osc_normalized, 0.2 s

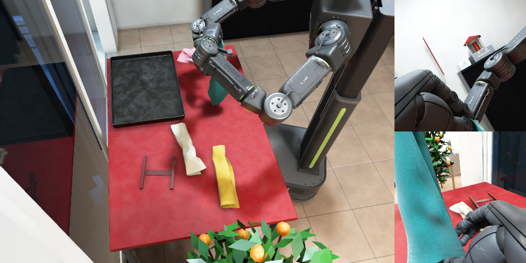R 497 130 177, -67 31 -67, 34 94 8, 23, tips 13 22 105, 20 57 105, 5 57 105, -8 34 56, -18 33 50. L 470 163 392, -13 -66 -74, -17 75 -64, 0, tips 11 -31 105, 19 -38 104, 7 -40 106, -9 -36 47, -18 -35 43. Base. Camera 330 1171 1161, 13 -58 -81, -97 -23 1

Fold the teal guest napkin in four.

[0.000, 0.000, 0.000, 0.000, 0.000, 0.000, 0.42, 0.000, 0.000, 0.000, 0.000, 0.000, 0.000, 0.000, 0.000, 0.000, 0.000, 0.000, 0.000, 0.000, 0.000, 0.000, 0.000, 0.000, 0.000, 0.000, 0.000, 0.000, 1.00, 0.000, 0.000, 0.000, 0.000, 0.000, 0.000, 0.000, 0.000, 0.000, 0.000, 0.000, 0.000, 0.000, 0.000, 0.000, 0.000, 0.000, 0.000]
